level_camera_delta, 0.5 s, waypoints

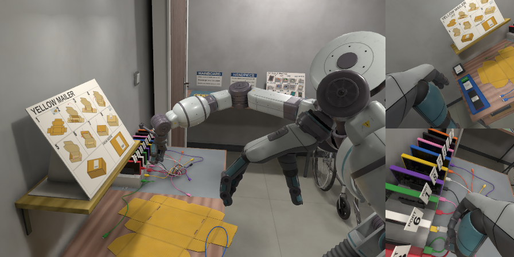R -192 733 1415, -27 91 -32, 29 39 87, 0, tips 24 47 134, 28 65 136, 9 54 90. L 152 346 539, 0 100 0, 100 0 -8, 119, tips 21 14 152, 30 -130 154, 6 -130 154. Base. Camera 825, 1 35 94, 100 -2 0

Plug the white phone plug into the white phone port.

R501501501519504493500t500502499i500498499m500500501 L500500500500500500500 B500500500
